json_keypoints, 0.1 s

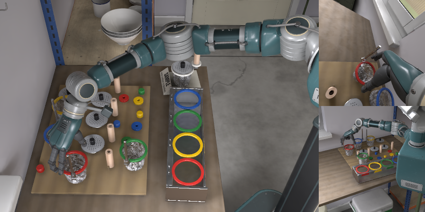R 671 -436 111, 0 0 -100, 96 30 0, 96, tips 15 -10 124, 24 103 125, 7 104 125, -10 40 66, -21 39 59. Base. Camera 915 239 1047, -45 -52 -73, -76 65 1
{"arm": {"points": [670.7, -436.1, 230.7, 615.6, -452.8, 110.5, 726.5, -418.6, 110.9], "thumb": [15.1, -9.9, 123.7], "index": [24.1, 103.3, 125.2], "middle": [6.8, 104.2, 125.3], "ring": [-9.8, 40.2, 66.3], "little": [-20.9, 38.6, 59.4]}, "base": [0.0, 0.0, 0.000]}

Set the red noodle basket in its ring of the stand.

{"arm": {"points": [671.0, -435.4, 207.4, 616.3, -452.1, 87.1, 727.2, -417.9, 87.8], "thumb": [15.2, -10.1, 123.8], "index": [24.2, 103.8, 125.2], "middle": [6.9, 104.3, 125.3], "ring": [-9.9, 40.1, 66.7], "little": [-20.7, 38.5, 59.2]}, "base": [-0.1, -0.1, -0.001]}
